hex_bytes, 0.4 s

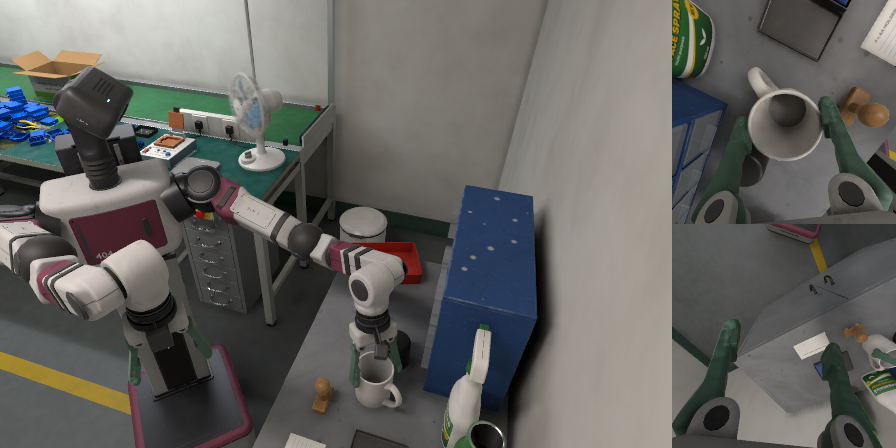R -272 626 443, 0 100 0, 90 0 44, 100. L 85 796 542, 9 96 -25, -93 -1 -37, 82. Camera 1743, 0 61 80, 100 0 0

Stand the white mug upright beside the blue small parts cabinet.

8007FF800800800801000801801800800800801005
